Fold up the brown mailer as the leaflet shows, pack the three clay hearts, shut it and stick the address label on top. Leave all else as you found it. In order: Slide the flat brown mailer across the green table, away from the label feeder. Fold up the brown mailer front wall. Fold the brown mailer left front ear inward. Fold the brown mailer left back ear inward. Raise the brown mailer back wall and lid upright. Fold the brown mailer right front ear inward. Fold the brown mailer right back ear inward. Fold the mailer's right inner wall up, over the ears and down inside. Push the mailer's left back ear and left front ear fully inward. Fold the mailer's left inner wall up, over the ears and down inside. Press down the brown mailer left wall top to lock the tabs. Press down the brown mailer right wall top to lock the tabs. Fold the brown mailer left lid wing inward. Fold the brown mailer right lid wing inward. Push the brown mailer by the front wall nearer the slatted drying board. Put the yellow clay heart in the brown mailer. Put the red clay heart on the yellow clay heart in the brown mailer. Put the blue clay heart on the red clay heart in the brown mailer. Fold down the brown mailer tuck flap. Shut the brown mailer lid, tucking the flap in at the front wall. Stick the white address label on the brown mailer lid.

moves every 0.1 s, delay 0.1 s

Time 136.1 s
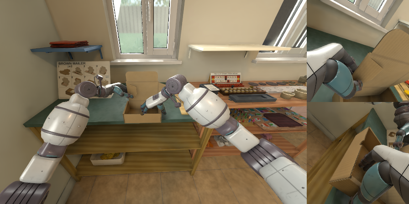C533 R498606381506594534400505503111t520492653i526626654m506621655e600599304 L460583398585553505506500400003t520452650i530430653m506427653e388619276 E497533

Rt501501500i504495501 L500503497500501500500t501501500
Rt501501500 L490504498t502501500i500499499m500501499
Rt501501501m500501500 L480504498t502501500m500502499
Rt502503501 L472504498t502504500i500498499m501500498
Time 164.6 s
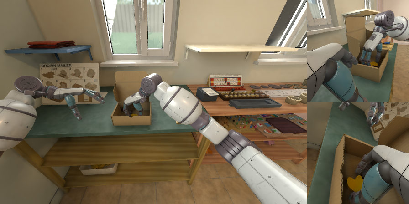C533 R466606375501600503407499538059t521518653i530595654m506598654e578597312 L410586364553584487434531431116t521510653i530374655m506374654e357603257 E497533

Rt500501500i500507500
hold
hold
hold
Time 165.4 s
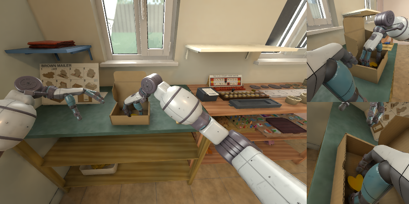C533 R466605374501600503407500538061t522519653i530601654m506598654e578597312 L410586364553584487434531431116t521510653i530374655m506374654e357603257 E497533

R497462499500502499500t500512499i500492500m500496500
R499455494t500497500i500499500m500501500
R509457481500501500500m500502500
R523466469
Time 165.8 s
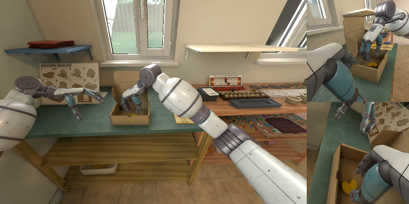C533 R466591373502600503408500540052t522524653i530596654m506596654e578589316 L410586364553584487434531431116t521510653i530374655m506374654e357603257 E497533

R540479466
R552489471499499500500
R560497483499498500500e552502478
R564499494499498500500
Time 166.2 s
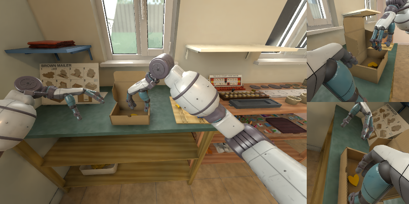C533 R486582360501600504408499539059t522519653i530597654m506598654e595590310 L410586364553584487434531431116t521510653i530374655m506374654e357603257 E497533

R565501505499498500500
R564502514499497500500
R561503524499497500500
R558503531499497500500
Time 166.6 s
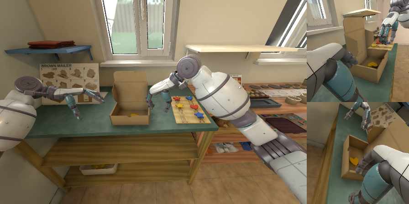C533 R509583363500600505407499536059t522519653i530597654m506598654e612589300 L410586364553584487434531431116t521510653i530374655m506374654e357603257 E497533

R556504533499497500500
R555504534499497500500
R555504534500498500500
R555503534500498500500
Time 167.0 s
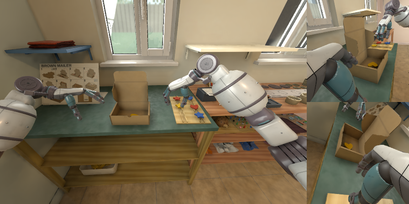C533 R535584379499600503405498532059t522519653i530597654m506598654e620587296 L410586364553584487434531431116t521510653i530374655m506374654e357603257 E497533

R556504533500497500500
R555504533501497500500
R554507532501497500500
R550512528
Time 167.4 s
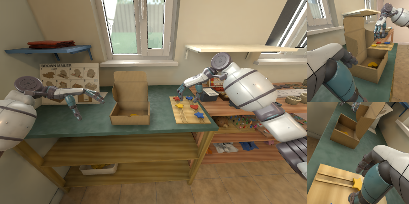C533 R558586393498600504404497527059t522519653i530597654m506598654e622583296 L410586364553584487434531431116t521510653i530374655m506374654e357603257 E497533

R537525517500499499500
R522533507e507507491
R509525501
R503509500501500499500
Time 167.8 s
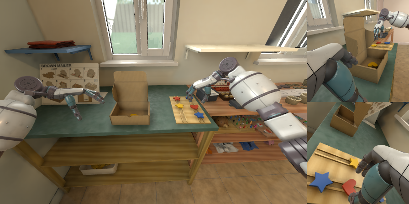C533 R569596398498600503404497526059t522519653i530597654m506598654e624584294 L410586364553584487434531431116t521510653i530374655m506374654e357603257 E497533

hold
hold
R495506502t500498500i500502500m500502500
R492513503t500497500i500503500m500503500
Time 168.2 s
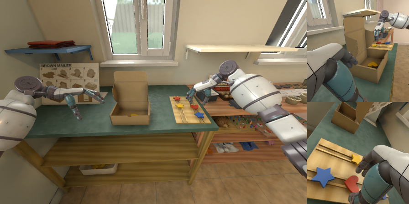C533 R569597398498600504404497526059t522518653i530598654m506598654e624584294 L410586364553584487434531431116t521510653i530374655m506374654e357603257 E497533

R493516502t500497500
R497515501
R500514500
R500513500
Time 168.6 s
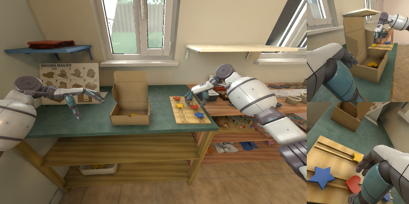C533 R567603399499600504404498526064t521516653i530600654m506600654e623587294 L410586364553584487434531431116t521510653i530374655m506374654e357603257 E497533

R500508500
R500504500
hold
hold
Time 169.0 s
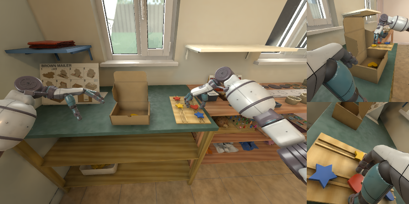C533 R567605399499600504404498526065t521515653i530600654m506601654e623588294 L410586364553584487434531431116t521510653i530374655m506374654e357603257 E497533

R500501500t500503500i500498500m500498500
R500499500t500506500i500495500m500495500
Rt500509500i500492500m500492500
R501499500t500511500i500490500m500490500
Rt500505500i500494500m500494500
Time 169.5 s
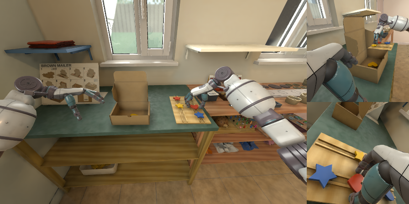C533 R567605399499600504404498526052t521522653i530594654m506594654e623588293 L410586364553584487434531431116t521510653i530374655m506374654e357603257 E497533

R500499500i500499500m500501500
Rt501508498i500496499m500501499
Rt501513498i500493499m500498499
R500500500
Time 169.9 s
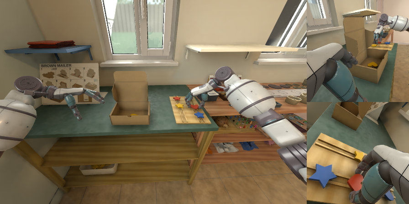C533 R567605399498600504404497526048t521525653i530592655m506593654e623587293 L410586364553584487434531431116t521510653i530374655m506374654e357603257 E497533

Rt501512498i500490498m500494499
Rt501512498i500489498
Rt501513498
hold
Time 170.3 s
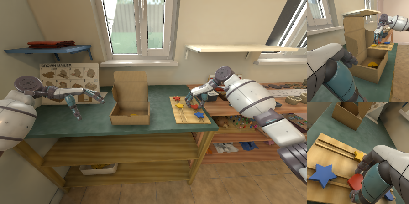C533 R567605399498600504404497526046t521525653i530591654m505591654e623588293 L410586364553584487434531431116t521510653i530374655m506374654e357603257 E497533

hold
R500490500
R500479500
R499465500
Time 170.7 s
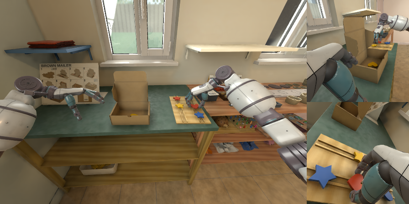C533 R567601399498600504404497526046t521525653i530591654m505591654e623586294 L410586364553584487434531431116t521510653i530374655m506374654e357603257 E497533

R495458497
R479463488500501500500
R461474477500502499500e501497501
R450487470499503499500e500504498
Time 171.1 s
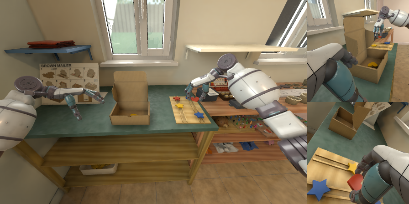C533 R556585392500600505404498528046t521525653i530591654m505591654e622582296 L410586364553584487434531431116t521510653i530374655m506374654e357603257 E497533

R447493468499503500500
R445497468500503500500
R445498467500502500500
R445497467500502500500
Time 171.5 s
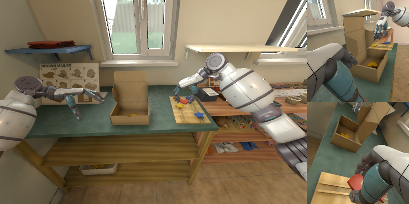C533 R536584380501600504405499532046t521525653i530591654m505591654e620586296 L410586364553584487434531431116t521510653i530374655m506374654e357603257 E497533

R445497467499503501500
R445497468499503501500
R444497468499503500500
R443497472500503500500
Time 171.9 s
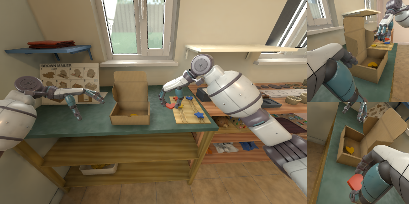C533 R510583365501600503407500536046t521525653i530591654m505591654e612589300 L410586364553584487434530431116t521510653i530374655m506374654e357603257 E497533

R441498477500503500500
R439499487
R438500497500502500500e457497524
R438502507
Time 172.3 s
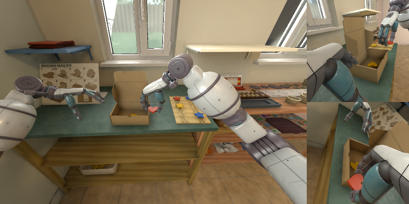C533 R488582360502600503408500539046t521525653i530591654m505591654e596589309 L410586364553584487434530431116t521510653i530374655m506374654e357603257 E497533

R440505515500501500500
R449511527
R462518536
R480530532
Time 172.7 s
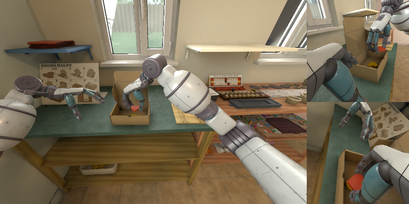C533 R466588371502600502408501540046t521525653i530591654m505591654e578588316 L410586364553584487434530431116t521510653i530374655m506374654e357602257 E497533

R495537522
R503535512
R503526506
R502520503
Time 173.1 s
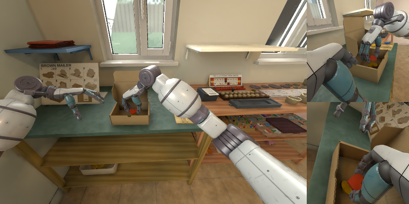C533 R465600376502600503408501540046t521525653i530591654m505591654e576593314 L410586364553584487434531431116t521510653i530374655m506374654e357603257 E497533

R501517501
R501510500
R501503500
hold
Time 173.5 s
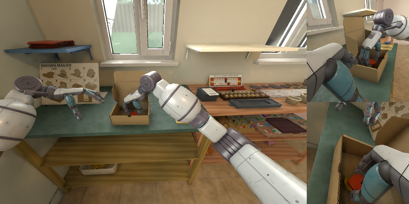C533 R466604376502600503408500540046t521525653i530591654m505591654e577596313 L410586364553584487434531431116t521510653i530374655m506374654e357603257 E497533

R500500500
hold
R500502500
R500504500
hold
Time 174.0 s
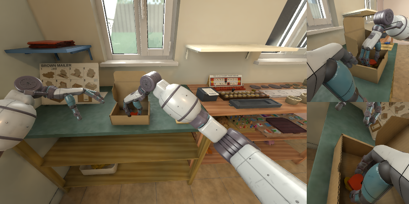C533 R466605376502600503408500540046t521525653i530591654m505591654e577596313 L410586364553584487434531431116t521510653i530374655m506374654e357603257 E497533

hold
hold
Rt501507499i499495499m501498500
Rt500501500i500499500m500499500
Rt500499500i500501500m500501500
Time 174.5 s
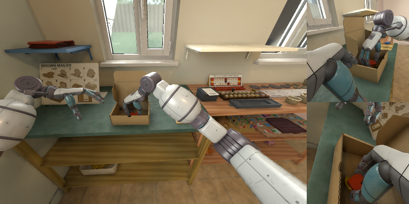C533 R466605376502600503408500540047t521525653i530591654m506591654e577596312 L410586364553584487434531431116t521510653i530374655m506374654e357603257 E497533

hold
Rt500499500i500501500m500501500
Ri500501500m500501500
Rt500495500i500505500m500505500
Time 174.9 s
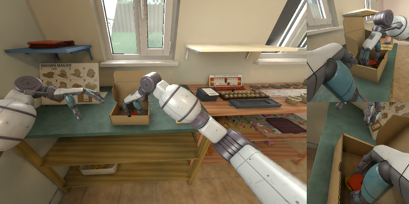C533 R466605376502600503408500540050t521523653i530593655m505593654e577596312 L410586364553584487434531431116t521510653i530374655m506374654e357603257 E497533

Rt500493500i500507500m500507500
Rt500495500i500505500
hold
hold
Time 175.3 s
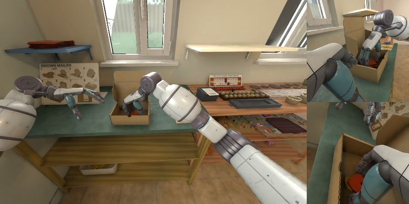C533 R466605376502600503408500540062t521517653i530599655m505600654e577596312 L410586364553584487434531431116t521510653i530374655m506374654e357603257 E497533

Ri499500500
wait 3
R500489500
R499475499
R497461496e498479510
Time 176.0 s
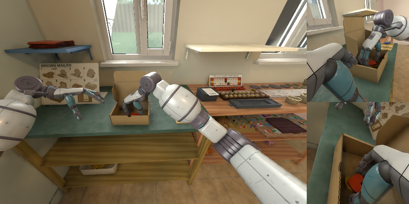C533 R466602376502600503408500540063t521516653i530599654m505600654e576594314 L410586364553584487434531431116t521510653i530374655m506374654e357602257 E497533

R498455489
R510460476
R526470464
R544483466
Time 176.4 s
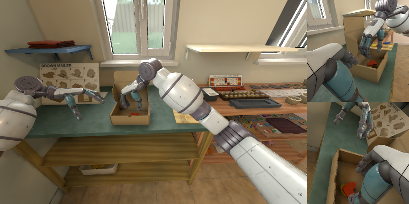C533 R470585367502600504408500540063t521516653i530599654m505600654e581588315 L410586364553584487434531431116t521510653i530374655m506374654e358603257 E497533

R555491474
R562498486499499500500
R564500497
R562503512499499500500
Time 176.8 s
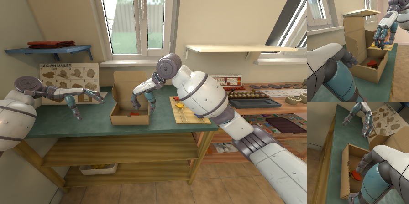C533 R490582360501600504408499539063t521516653i530599654m505600654e601590307 L410586364553584487434531431116t521510653i530374655m506374654e357603257 E497533

R557506526499498500500
R551509538
R545510546499499500500
R543510549500499500500
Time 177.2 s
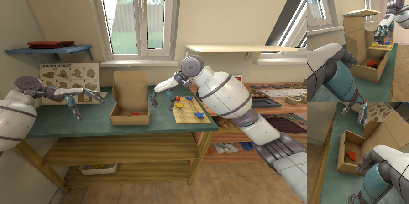C533 R513585372500600504407499538063t521516653i530599654m505600654e611589302 L410586364553584487434531431116t521510653i530374655m506374654e357603257 E497533

R542510548500498500500
R543510548501498500500
R542510548
R542510548501499500500
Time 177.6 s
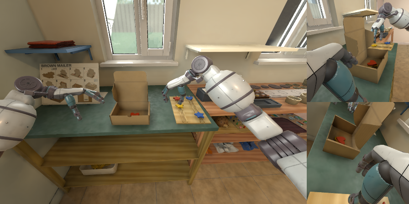C533 R531589392499600503406498535063t521516653i530599654m505600654e611586303 L410586364553584487434531431116t521510653i530374655m506374654e357603257 E497533

R542509547501498500500
R542510546
R542509544501499499500e490479514
R541509538e491478513
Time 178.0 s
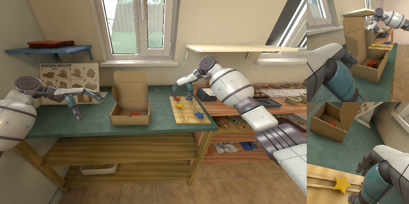C533 R548593412498600503406497533063t521516653i530599654m505600654e607579308 L410586364553584487434531431116t521510653i530374655m506374654e357603257 E497533

R539507532
R538507528
R536505525
R523504516
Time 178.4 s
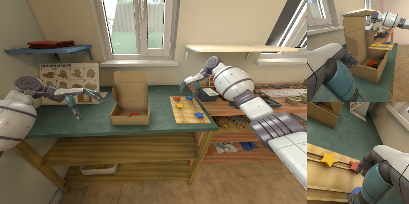C533 R564596425498600504405497533063t521516653i530599654m505600654e602570313 L410586364553584487434531431116t521510653i530374655m506374654e357603257 E497533

hold
hold
R499499500500500500500
R500500500500500500500
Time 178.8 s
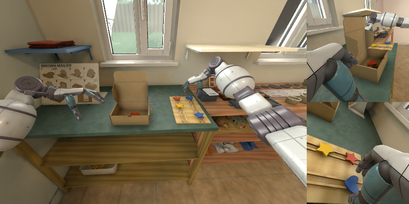C533 R568597428499600504406497533063t521516653i530599654m505600654e601569314 L410586364553584487434531431116t521510653i530374655m506374654e357603257 E497533

hold
hold
R496506501
R492512502
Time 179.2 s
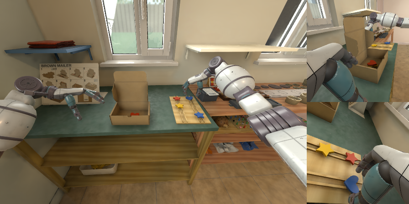C533 R568597428499600504406498533063t521516653i530599654m505600654e601569314 L410586364553584487434531431116t521510653i530374655m506374654e357603257 E497533

R493516502
R497515501
R500514500
R500513499
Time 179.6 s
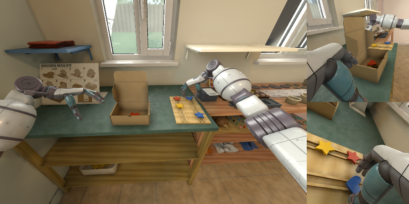C533 R566603429499600504406498533063t521516653i530599654m505600654e600572314 L410586364553584487434531431116t521510653i530374655m506374654e357603257 E497533

R500508500
R500503500
hold
hold
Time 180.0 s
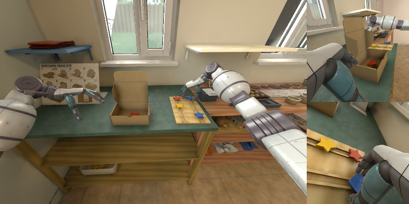C533 R566605429499600504406498533063t521516653i530599654m505600654e600573314 L410586364553584487434531431116t521510653i530374655m506374654e357603257 E497533

R501501500t501502500i500498500m500498500
R501499500t500505500i500495500m500495500
R500498500t500509500i500492500m500492500
Rt500511500i500490500m500490500
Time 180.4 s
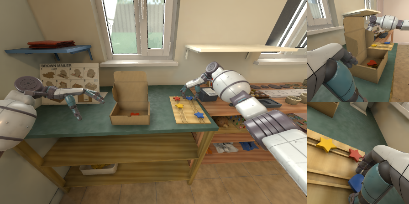C533 R566605429499600504406498533054t521521653i529594655m505595654e600573314 L410586364553584487434531431116t521510653i530374655m506374654e357603257 E497533

R500499500t500506500i500498500m500494500
Rt501502500i500499500m500500499
Rt501508499i500496499m501499499
Rt501513498i500492499m501497499
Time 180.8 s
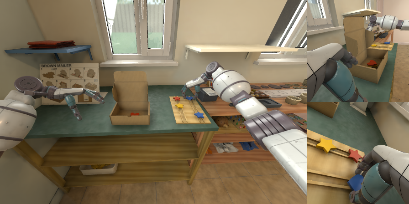C533 R566605429499600504406498533048t522524653i530591655m506592654e600573314 L410586364553584487434531431116t521510653i530374655m506374654e357603257 E497533

hold
Rt500514498i500490499m500493499
Ri500490498
hold
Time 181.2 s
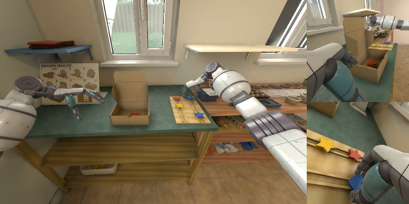C533 R566605429499600504406498533045t521525653i530589655m506591655e600573314 L410586364553584487434531431116t521510653i530374655m506374654e357603257 E497533

R500498500t501514497 L500501502
R499491500 L499506514501503502500
R496483497 L498512528502506505500
R486480489 L499515535502508506500
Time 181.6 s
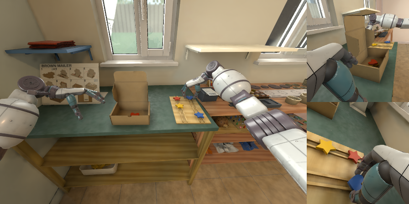C533 R565601428499600504406498533045t521525653i530589654m506591655e600572314 L409589370550585486430530435116t521510653i530374655m506374654e360601263 E497533

R476483479e515510490 L500516536502508507500
R465485469 L502515535502508506500
R459485462 L504514535503508506500
R456487458499501501500 L510513533503509505500
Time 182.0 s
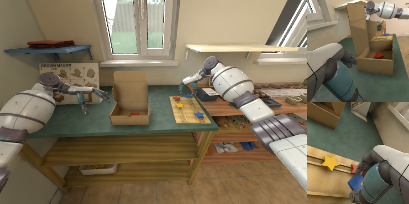C533 R552594416500600505406498533045t521525653i530589654m506591655e606578309 L409595384541589482421525444116t521510653i530374655m506374654e369595279 E497533

R458489456 L517512531503511505500
R460491455499501500500 L523511529503511504500
R460491454499501500500e510512488 L526509527503511503500
R460491454499502500500 L530507522503511501500
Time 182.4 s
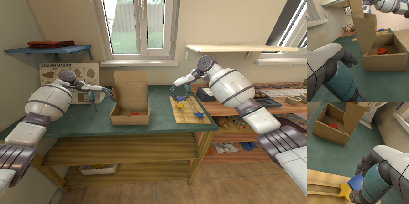C533 R535590397501600505406499535045t521525653i530589654m506591655e611584303 L417600396534592479412523458116t521510653i530374655m506374654e382587294 E497533

R459490454 L534504517503511500500
R459491454499501501500 L536503512503511499500
R459491455499501501500 L537501510502510498500
R459491455499502500500 L538500508502510498500
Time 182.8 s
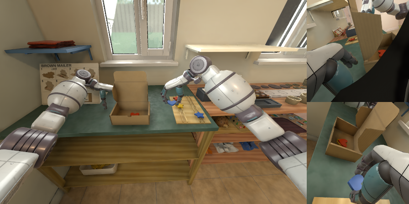C533 R519586378501600504407499537045t521525653i530589654m506591655e612588301 L432601402532592477407526474116t521510653i530374655m506374654e395581304 E497533

R458491456 L538499506502509497500
R454492460499501500500 L534499503502508497500
R450494468499501500500 L529500501501506498500
R444496482499501500500 L525500500501505499500
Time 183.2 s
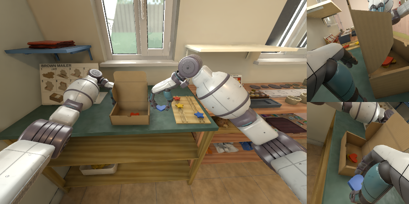C533 R500583362501600504408500539045t521525653i530589654m506591655e605590305 L446601404533591475406530486116t521510653i530374655m506374654e405579309 E497533

R441500495 L521500500501505499500
R440502506500501500500 L517500499e506499502
R442504515 L513499497500502499500
R451509527 L510499495
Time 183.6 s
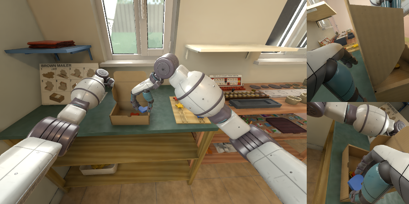C533 R476583363502600503408501540045t521525653i530589654m506591655e586589313 L454601403532591474405531491116t521510653i530374655m506374654e409579310 E497533

R462517535e466497512 L510500495
R480529532e482504503 L510500494
R494536522 L509500494500500499500
R502533512 L506500496
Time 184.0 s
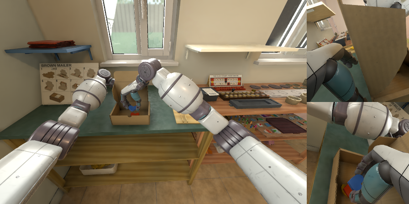C533 R465594374502600502408501540045t521525653i530589654m506591655e576590316 L458601401533591474406532491116t521510653i530374655m506374654e408583309 E497533

R503525506
R502518503
R501516501
R501510500
